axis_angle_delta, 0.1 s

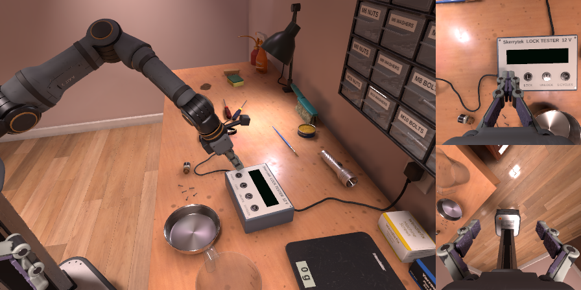R 607 3 1124, 0 0 -100, 0 -100 0, 106. L 509 576 886, 25 36 -90, 79 -61 -3, 0. Camera 871 78 1411, -53 61 -59, 78 62 -7

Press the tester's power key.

right position: 0.0 0.0 0.0; rotation: 0.70 -0.71 -0.03 0.1
left position: 0.1 0.0 -0.6; rotation: -0.46 -0.39 0.80 2.5; gripper: 0.0
